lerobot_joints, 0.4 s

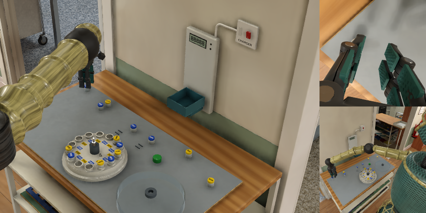R joints 91 -16 49 41 -55 -66 -69, 874 260 82, -2 -1 -100, -89 -45 2, 34. Torso joints 704. Base. Camera -396 -1066 1243, 66 48 -58, 60 -80 2
{"j1.pos": 90.9, "j2.pos": -15.9, "j3.pos": 49.2, "j4.pos": 40.9, "j5.pos": -55.2, "j6.pos": -66.3, "j7.pos": -68.6, "grip.pos": 30, "t1.pos": 704.2, "forward.pos": 0.0, "left.pos": 0.0, "turn_left.pos": 0.0}

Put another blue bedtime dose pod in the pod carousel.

{"j1.pos": 86.2, "j2.pos": -21.1, "j3.pos": 48.9, "j4.pos": 27.0, "j5.pos": -54.9, "j6.pos": -70.0, "j7.pos": -75.5, "grip.pos": 30, "t1.pos": 704.3, "forward.pos": 0.2, "left.pos": 0.0, "turn_left.pos": 0.0}
